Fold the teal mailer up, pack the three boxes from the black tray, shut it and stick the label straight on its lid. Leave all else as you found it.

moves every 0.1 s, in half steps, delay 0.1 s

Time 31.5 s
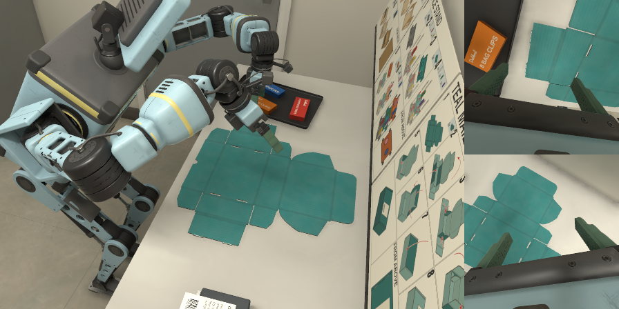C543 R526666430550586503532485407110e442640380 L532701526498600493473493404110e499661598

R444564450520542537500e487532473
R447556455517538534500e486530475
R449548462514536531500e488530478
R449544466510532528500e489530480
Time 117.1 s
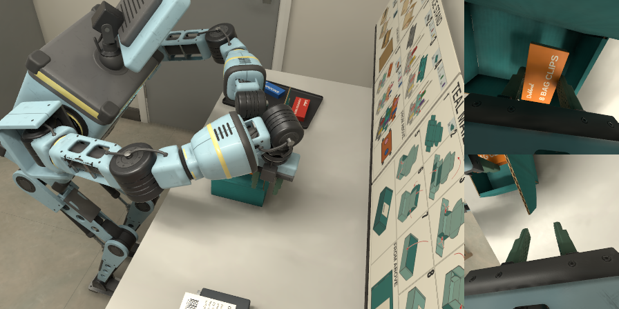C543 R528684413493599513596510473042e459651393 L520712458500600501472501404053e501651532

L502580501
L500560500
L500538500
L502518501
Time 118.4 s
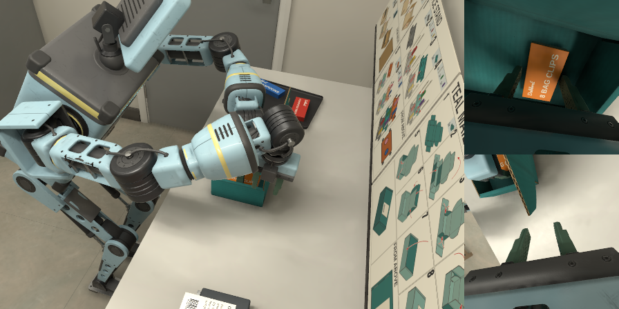C543 R528684412493599513596510472042e459651393 L520717458500600500472500404068e502653533

L504404528502506501500
L512434558500512500500
L521464585500518500500e512476585
L524484601500522500500e513488596
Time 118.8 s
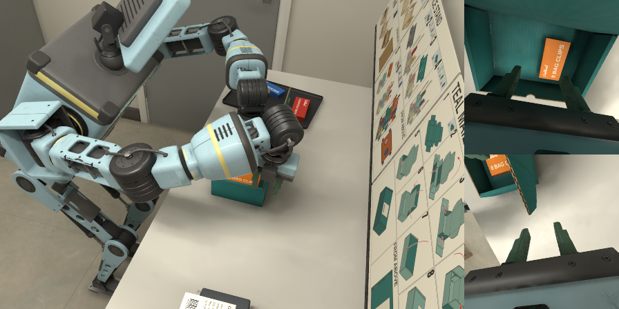C543 R528684412493599513596510473042e459651393 L523702470500600500463501407070e503645545

L524492603500524500500e509494597
L524496603502522501500
L524494601502522501500
L524496601500522500500
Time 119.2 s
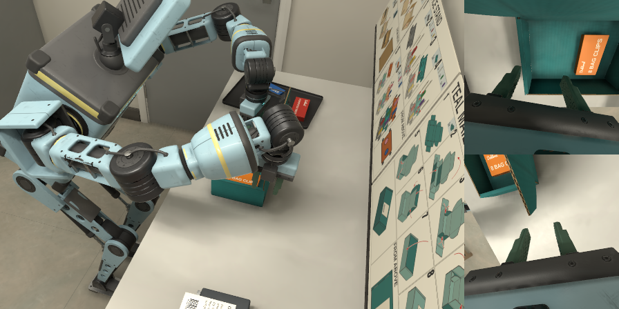C543 R528684412493599513596510473042e459651393 L528700493501600501448501415070e504645566

L524496601500524500500e488508590
L525496599502526501500e482502580
L529496598502528501500
L544502590500538500500
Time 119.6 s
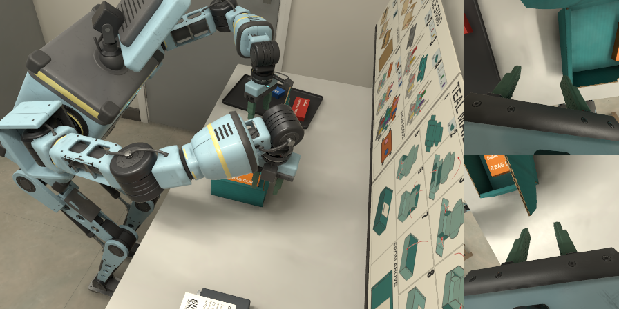C543 R528684413493599513596510473042e459651393 L534699515501600501432501427070e501647585

L560510580500548500504
L569514569502556501500
L574514559502560501500e502518507
L574516553500560500500e505512497
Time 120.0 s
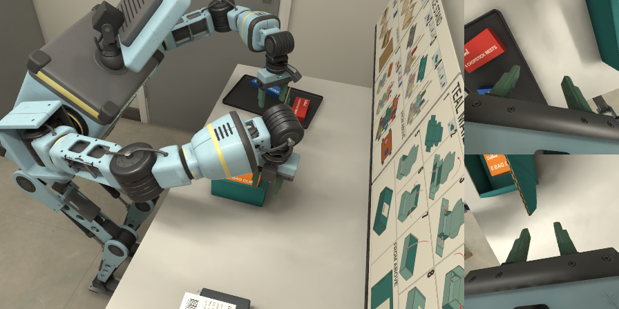C543 R528684413493599513596510473042e459651393 L546701530500600501411500455074e500652591

L574518553500560500504e506514493
L576518554501562498500e510516486
L576516554501562498500e512518481
L576516554501562498500e515514471
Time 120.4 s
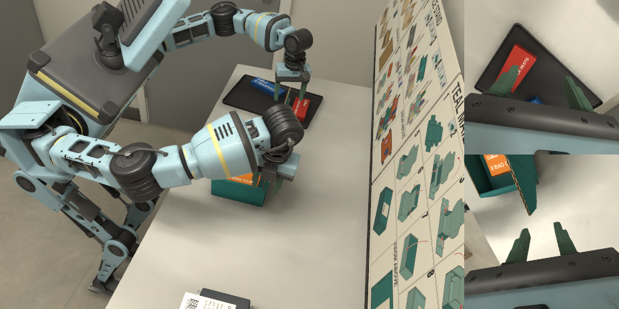C543 R528684413493599513596510473042e459651393 L564706544500600501400500505078e502656588

L569514548501556498500
L541510529501534498500
L516504509501512498503
hold
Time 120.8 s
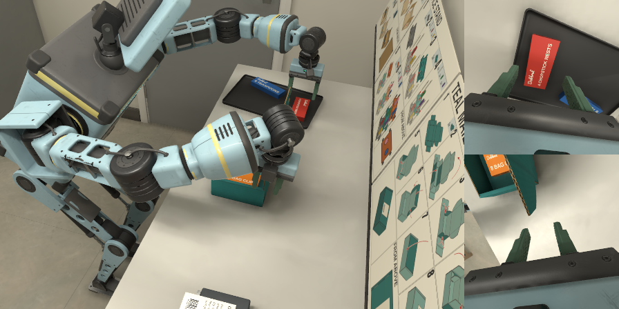C543 R528684413493599513596510473042e459651393 L574708551500600501405499532081e504658583

hold
hold
L500500500
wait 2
L502518507500500500496
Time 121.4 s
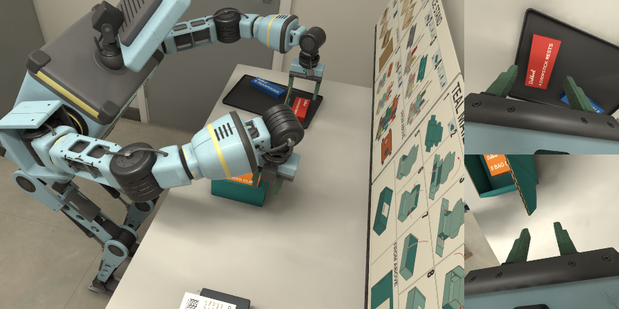C543 R528684413493599513596510473042e459651393 L574708551500600501405500532081e504658584

L506538514500500500493
L508546517
L506546516
L503548509
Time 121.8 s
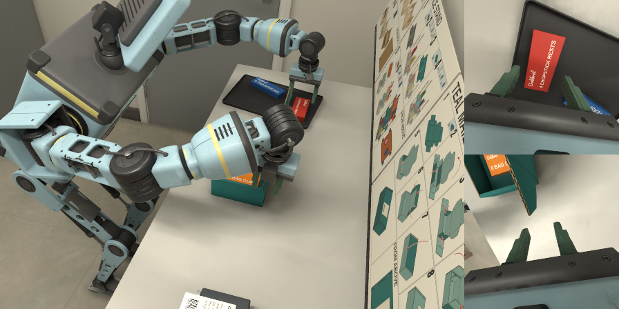C543 R528684413493599513596510473042e459651393 L575716554500600501405500532074e504663585

L501552502
L502534501
hold
hold
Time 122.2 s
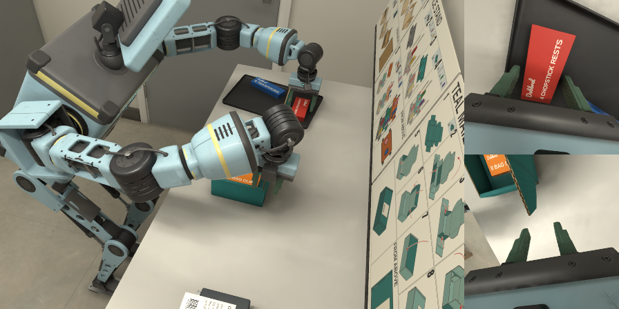C543 R528684413493599513596510473042e459651393 L575724555500600501405500532074e505666585

L498498499498500499472
L500500500
hold
hold
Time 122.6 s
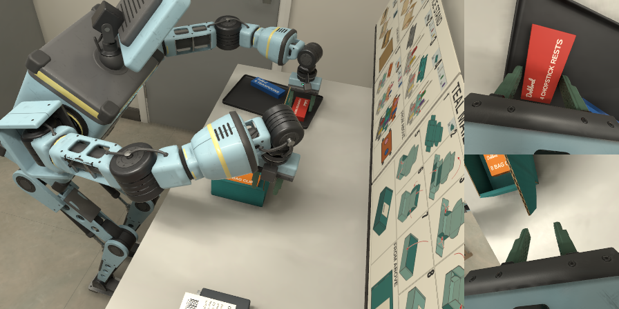C543 R528684413493599513596510473042e459651393 L575724555501600500405501532058e504666586

hold
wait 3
L498458499
L497416497502498501500e498458493
Re500500500 L490400491502492501500e496448493
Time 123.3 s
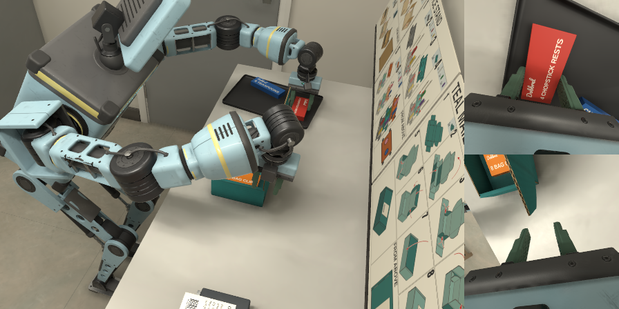C543 R528684413493599513596510473042e459651393 L575721555500600500405500532054e504665586

L478410483500482500500e494454500
L458436467500466500500e489468516
L441466453499452502500e487478523
L434484447499446502500e487486523
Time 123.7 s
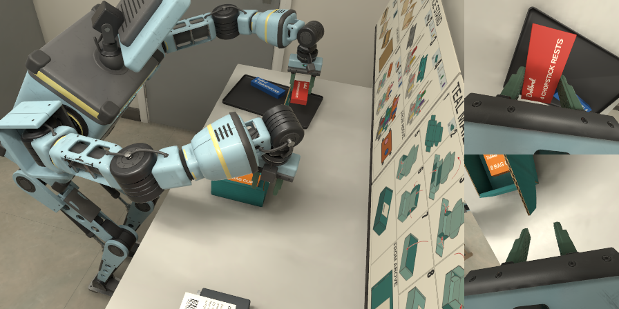C543 R528684412493599513596510472042e459652393 L570702550501600501401501517054e502655587

L432494447499444502500e490490518
L430500446499442502500e492490514
L431500444500442500500e493490508
L431500444500442500500e495488503
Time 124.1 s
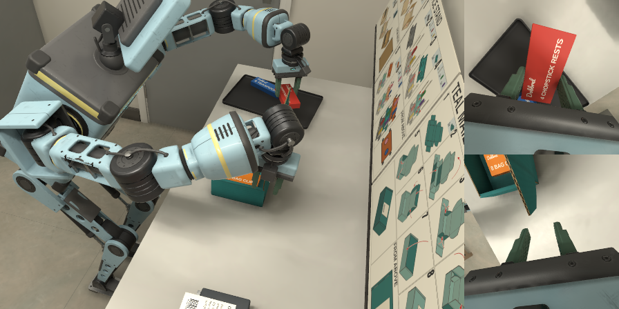C543 R528684413493599513596510473042e459652393 L554700537501600501405501470054e500652592

L431500444499442502500e497486497
L434500441499444502500
L437502431500444500500
L446502421500452500500
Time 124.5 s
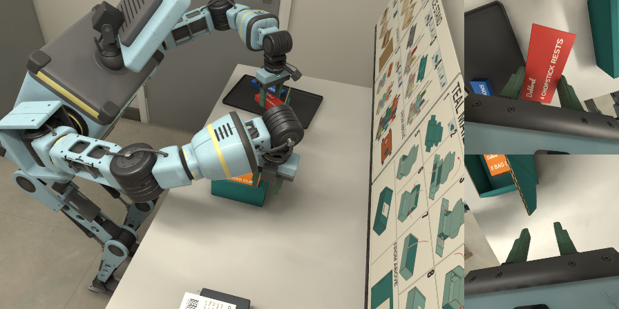C543 R528684413493599513596510473042e459652393 L539700524501600501427501432054e500649588

L457506414498460501500e515484442
L467508409498466501500
L473508407500470500500
L474510405500472500500
